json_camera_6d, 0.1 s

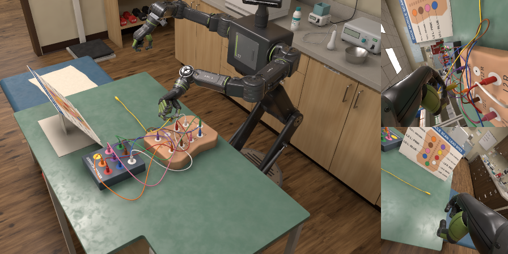R -241 -386 1895, -1 78 62, -90 26 -34, 11, tips 18 28 106, 18 66 108, 6 43 74, -10 40 66, -21 39 59. L -84 -26 1540, 16 94 -31, 98 -11 15, 0, tips 16 -37 107, 19 -52 108, 6 -45 63, -10 -43 56, -22 -42 51. Base. Camera 1989, 1 -78 -62
{"right": {"position": [-0.241, -0.386, 1.895], "rotation": [0.428, 0.563, -0.707, -0.904, 0.262, -0.338], "gripper": 0.011, "thumb": [0.018, 0.028, 0.106], "index": [0.018, 0.066, 0.108], "middle": [0.006, 0.043, 0.074], "ring": [-0.010, 0.040, 0.066], "little": [-0.021, 0.039, 0.059]}, "left": {"position": [-0.084, -0.026, 1.540], "rotation": [-0.106, 0.327, 0.939, 0.982, -0.114, 0.150], "gripper": 0.000, "thumb": [0.016, -0.037, 0.107], "index": [0.019, -0.052, 0.108], "middle": [0.006, -0.045, 0.063], "ring": [-0.010, -0.043, 0.056], "little": [-0.022, -0.042, 0.051]}, "base": [0.000, 0.000, 0.000]}

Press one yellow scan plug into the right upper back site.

{"right": {"position": [-0.241, -0.386, 1.894], "rotation": [0.428, 0.563, -0.707, -0.904, 0.260, -0.339], "gripper": 0.011, "thumb": [0.018, 0.028, 0.106], "index": [0.018, 0.066, 0.108], "middle": [0.006, 0.043, 0.074], "ring": [-0.010, 0.040, 0.066], "little": [-0.022, 0.039, 0.060]}, "left": {"position": [-0.102, -0.005, 1.555], "rotation": [-0.184, 0.341, 0.922, 0.946, -0.193, 0.260], "gripper": 0.000, "thumb": [0.019, -0.051, 0.099], "index": [0.022, -0.040, 0.099], "middle": [0.006, -0.045, 0.063], "ring": [-0.010, -0.043, 0.056], "little": [-0.022, -0.042, 0.051]}, "base": [0.000, 0.000, 0.000]}
